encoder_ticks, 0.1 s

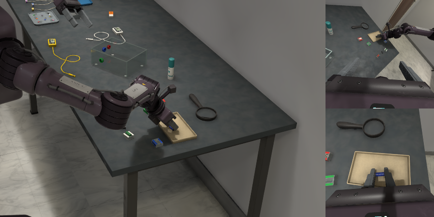R joints 66 51 -86 90 -39 -34 -68, 635 -245 24, 60 -1 -80, -1 -100 0, 23. L joints 64 71 -44 113 -65 29 -85, 485 157 309, 20 -78 -60, -77 -50 39, 110. Torso joints 710. Camera -399 -1550 1172, 51 67 -54, 81 -58 4
2800,2626,1068,3068,1601,1665,1270,23,2777,2850,1548,3334,1303,2373,1086,110,710

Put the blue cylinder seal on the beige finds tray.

2800,2626,1068,3068,1601,1665,1270,38,2777,2851,1549,3334,1303,2373,1086,110,710
